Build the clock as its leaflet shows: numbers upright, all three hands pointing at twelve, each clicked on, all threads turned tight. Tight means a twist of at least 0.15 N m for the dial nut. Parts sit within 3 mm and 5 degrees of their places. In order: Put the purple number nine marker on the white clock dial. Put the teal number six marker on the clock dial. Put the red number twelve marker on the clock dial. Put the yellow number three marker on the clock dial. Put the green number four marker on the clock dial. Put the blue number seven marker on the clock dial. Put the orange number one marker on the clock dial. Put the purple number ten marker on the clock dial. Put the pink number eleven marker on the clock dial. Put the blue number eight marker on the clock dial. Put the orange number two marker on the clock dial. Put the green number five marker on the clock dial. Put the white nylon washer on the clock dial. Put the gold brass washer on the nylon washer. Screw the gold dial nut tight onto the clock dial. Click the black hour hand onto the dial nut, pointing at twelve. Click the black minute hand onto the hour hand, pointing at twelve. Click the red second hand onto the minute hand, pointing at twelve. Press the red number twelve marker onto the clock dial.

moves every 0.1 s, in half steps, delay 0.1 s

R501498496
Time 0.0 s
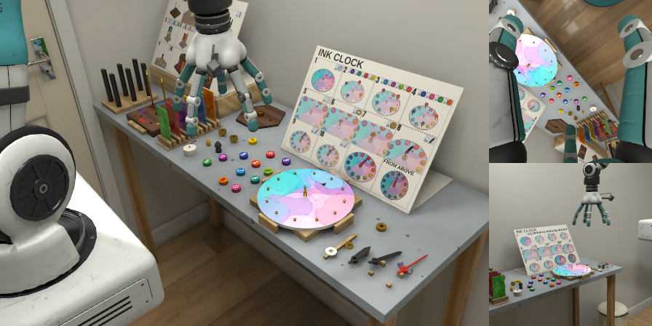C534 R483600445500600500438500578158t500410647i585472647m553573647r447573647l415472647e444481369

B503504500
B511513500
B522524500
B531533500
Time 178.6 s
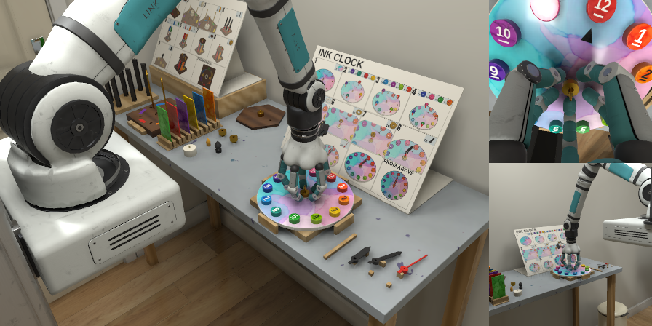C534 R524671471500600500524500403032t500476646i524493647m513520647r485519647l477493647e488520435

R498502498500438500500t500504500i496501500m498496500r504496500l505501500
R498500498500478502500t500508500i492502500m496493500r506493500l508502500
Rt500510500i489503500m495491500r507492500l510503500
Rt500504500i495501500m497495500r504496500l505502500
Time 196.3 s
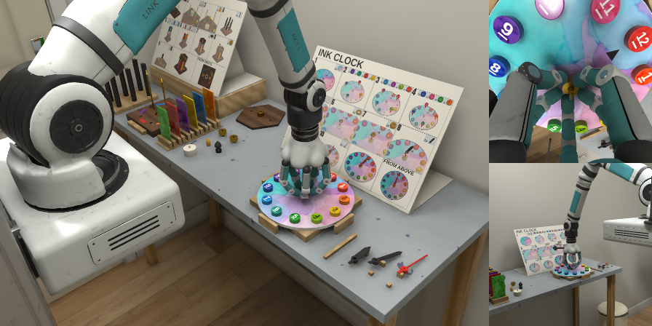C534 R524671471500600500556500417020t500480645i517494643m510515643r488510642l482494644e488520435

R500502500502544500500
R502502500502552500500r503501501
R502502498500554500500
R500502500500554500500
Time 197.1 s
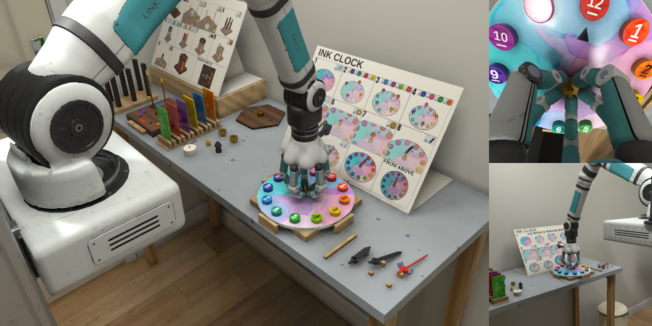C534 R524671471500600500488500401020t500480645i517494643m511515644r492514643l482494644e488520435

R500502500500554498500
R500500500500554498500
R500500500502548500500t500501499i499501499m499498499r500495498l502501499
R500500500502528500500t500502499i497502499r501493497l503501498
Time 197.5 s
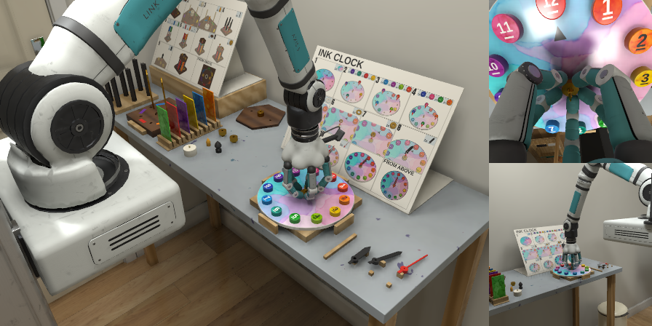C534 R524671471500600499451500413021t500480645i517494643m510515644r493516645l482494644e488520435

Rt500504499i495502498m497495498r503491496l505502498
Rt500504498i494503497m496495497r504490495l506502497
Rt500504499i493503497m495494497r504490495l506502497
R500498498t500504498i491503496m495494496r505489494l507502496
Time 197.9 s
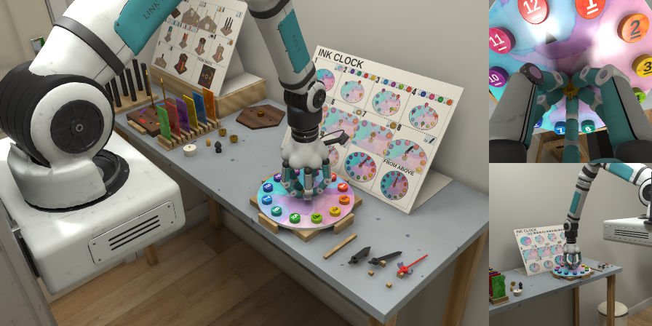C534 R524671471500600500444500417017t500483644i516494643m510513643r492514644l483495643e488520435

Ri490504495m494493495r506488493l508503495
Rt500506497m494493495r507488493l509503495
Ri489505494m494492495r507487492l510503495
Rt500505497i491504495m495494496r506490494l508502496
R500498500t500501499i497501499m498498499r502496498l503501499
R500498502t500499500i500499500m500501500r500501500l499500500
R500496502
Rr500499499
R500490500i499500499r500498499
R500480500m499498499
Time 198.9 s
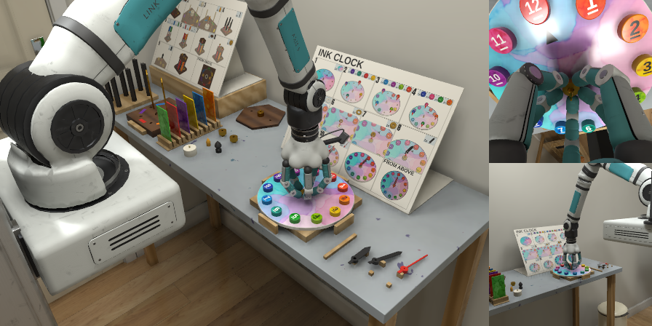C534 R524671472500600500444500417021t500482644i517493644m511514644r492517645l482495643e488519435

R500470498l501500500
R499464496t500499501i502500501m501501501r498502501l500499501
R499466496t500497502i504500502m502503502r496503501l498499502
R498472498t500496503i505499503m503505503r496503502l496498503
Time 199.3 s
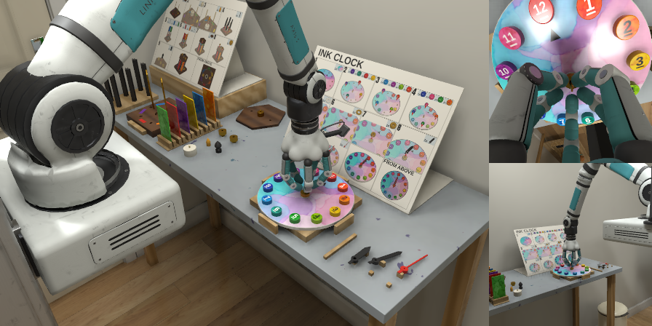C534 R524664472500600500444500417020t500481644i517494644m510513643r491516645l483495644e486515433

R500484498t500496502r496502501
Ri503499502m502503502r498502501l497499502
Rm501502501
Rt500499500
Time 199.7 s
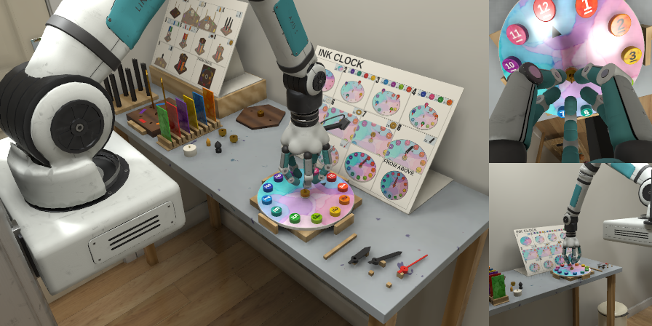C534 R524662472500600500444500417030t500477646i522493647m513518646r487519646l479493647e485514432

Ri501500500r499501500l498500500
Rt500490504i514496504m506508504r494508504l487496504
Rt500469507i544486506m518526507r481525507l456486506
Rt500450504i565479498m530541504r470541504l435479498
Rt500446497i576475480m528539499r469542499l424475480
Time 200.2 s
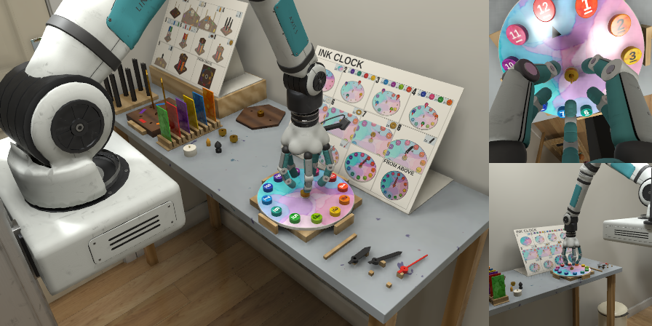C534 R524662472500600500444500417082t500450653i557481654m528539653r472539653l444482654e485514432

Rt500461494m525534494r475534494
Rt500479495m515520494r486519494
Rt500492497i512496490l487496490
Ri506498495l493498495
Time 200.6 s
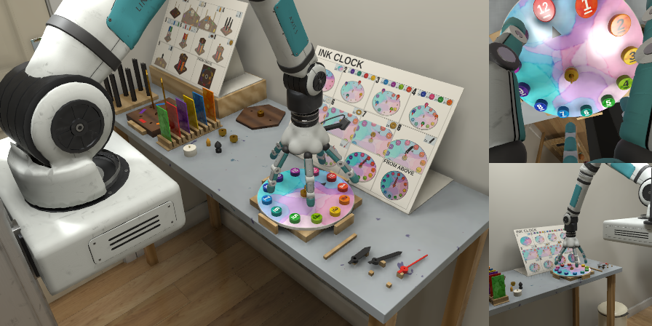C534 R524662472500600500444500417158t500411647i609464632m552571648r448572647l391465632e485514432

R501498496t500505499m500500499r500500499
R505498487t500510500m497497500r503496500
R511498474500498500500t500513500m495494500r505494500
R522498459500492500500t500511500m494492500r506492500
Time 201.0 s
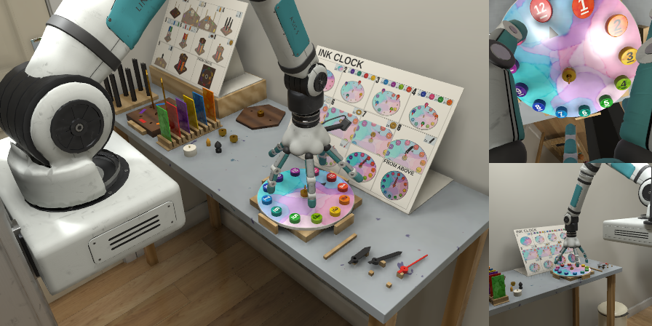C534 R525662469500600500445500417151t500420647i613463629m550569647r450568647l387463629e486513431

R528498446500484502500m494492499r506492499
R532498439499476504500t500505500m494492499r506491499
R535498433499472506500t500504500m494492500r506491500
R537498432499470506500t500504500m494492500r506491500
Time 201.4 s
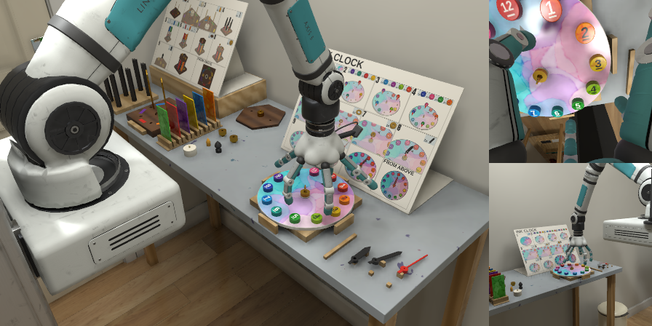C534 R532662457498600499459498409128t500428647i613463629m542559647r458558646l387463629e491513425

R537498434501470504500t500505500m494491500r507491500
R535498433501470504500t500506500m494491500r507491500
R535498433499468504500t500507500m494491500r507491500
R537500434499468504500t500508500m493491500r507490500
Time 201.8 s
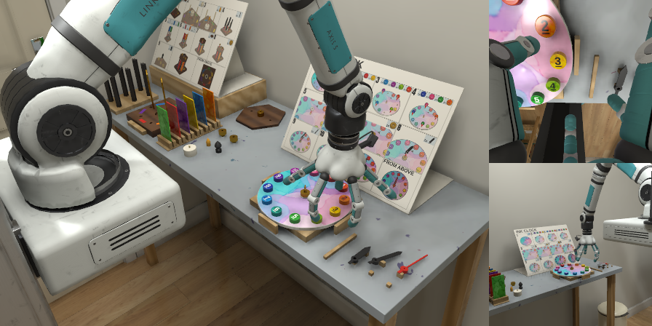C534 R540662443494600499482498402107t500435647i613463629m535549647r466548647l387463629e496513417

R537500434501470504500t500508500m493491500r507490500
R535498433501470506500t500508500m493490500r507490500
R535498433501470506500t500508500m493490497r507490495
R532500439501470504500t500509500m493490493r507490491
